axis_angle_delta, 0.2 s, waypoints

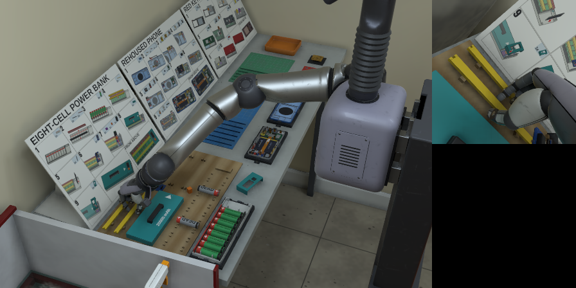R 591 125 15, 0 0 -100, 100 1 0, 8, tips 13 25 104, 13 54 106, 5 37 62, -8 34 55. Base. Camera -64 1010 1065, 33 -72 -61, -92 -40 -1

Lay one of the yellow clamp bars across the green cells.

position: 0.0 0.0 0.0; gripper: 0.0; thumb: 0.0 0.4 0.0; index: 0.0 -0.6 0.0; middle: 0.0 0.0 0.0; ring: 0.0 0.0 0.0
